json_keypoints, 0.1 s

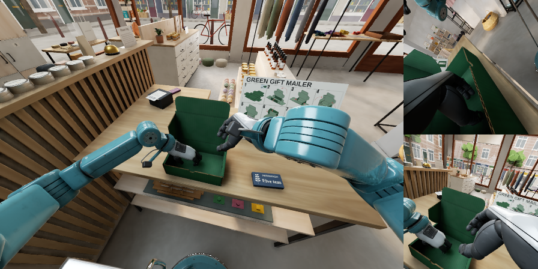R 425 -8 1046, 9 50 -86, 100 -6 7, 33, tips 15 22 124, 21 71 125, 4 71 125. L 473 114 839, 21 -1 -98, -7 100 -2, 41, tips 15 -19 125, 21 -76 126, 4 -75 125. Base. Head 8 45. Camera 161 11 1328, 70 10 -70, 14 -99 0
{"right": {"points": [414.1, -67.9, 1149.6, 398.4, -6.8, 1044.1, 451.4, -9.8, 1047.9], "thumb": [15.2, 22.4, 124.4], "index": [21.2, 70.6, 125.3], "middle": [3.9, 70.7, 125.4]}, "left": {"points": [447.8, 114.3, 956.0, 470.9, 144.3, 838.0, 475.4, 83.1, 839.3], "thumb": [14.7, -19.2, 124.6], "index": [21.1, -75.8, 125.6], "middle": [4.0, -75.2, 125.0]}, "base": [0.0, 0.0, 0.000], "head": [0.139, 0.784]}

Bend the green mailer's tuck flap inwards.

{"right": {"points": [426.7, -47.3, 1183.1, 425.1, 0.3, 1069.8, 477.2, -5.1, 1079.3], "thumb": [15.3, 22.5, 124.4], "index": [21.1, 71.3, 125.5], "middle": [3.9, 70.9, 125.5]}, "left": {"points": [448.9, 113.5, 940.7, 470.4, 149.5, 823.1, 475.6, 81.0, 823.2], "thumb": [15.0, -17.8, 124.9], "index": [22.3, -87.7, 126.1]}, "base": [0.0, -0.1, 0.000]}
